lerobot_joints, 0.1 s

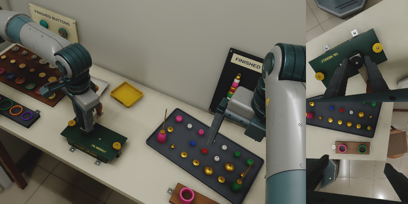R joints 143 58 -115 86 -64 113 -153, 523 -474 292, 0 0 -100, 0 -100 0, 128. L joints 103 13 -83 108 105 -95 -97, 483 -30 95, 0 0 -100, 22 98 0, 35. Torso joints 560. Camera 136 -456 822, 57 32 -76, 55 -83 7
{"right_j1.pos": 143.0, "right_j2.pos": 57.6, "right_j3.pos": -114.9, "right_j4.pos": 85.8, "right_j5.pos": -64.4, "right_j6.pos": 112.8, "right_j7.pos": -152.8, "right_grip.pos": 100, "left_j1.pos": 103.5, "left_j2.pos": 13.5, "left_j3.pos": -83.4, "left_j4.pos": 107.8, "left_j5.pos": 105.5, "left_j6.pos": -95.1, "left_j7.pos": -96.9, "left_grip.pos": 28, "t1.pos": 559.5}

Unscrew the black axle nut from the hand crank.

{"right_j1.pos": 143.0, "right_j2.pos": 57.6, "right_j3.pos": -114.9, "right_j4.pos": 85.7, "right_j5.pos": -64.4, "right_j6.pos": 112.8, "right_j7.pos": -152.8, "right_grip.pos": 100, "left_j1.pos": 104.3, "left_j2.pos": 13.6, "left_j3.pos": -84.4, "left_j4.pos": 107.7, "left_j5.pos": 106.0, "left_j6.pos": -94.2, "left_j7.pos": -85.7, "left_grip.pos": 0, "t1.pos": 559.6}
